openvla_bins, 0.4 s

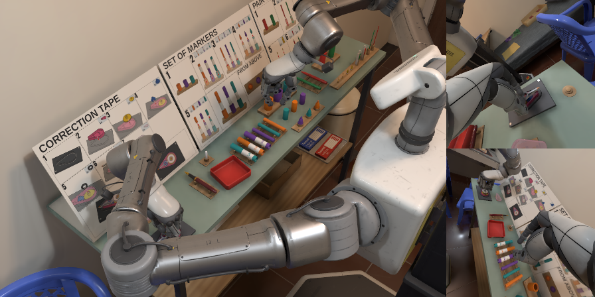R 148 -131 1383, 0 69 72, -100 7 -7, 7, tips 16 33 134, 17 67 135, 7 47 80, -11 43 71. L -146 220 1299, 5 68 73, -81 -40 43, 0, tips 18 -40 123, 19 -61 124, 7 -48 70, -11 -46 61. Base. Camera 1123, 0 -69 -72

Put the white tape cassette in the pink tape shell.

128 128 128 128 128 128 18 128 128 128 128 128 128 128 128 128 128 128 128 127 131 132 130 131 128 0 128 128 128 128 128 128 128 128 128 128 128 128 128 128 128
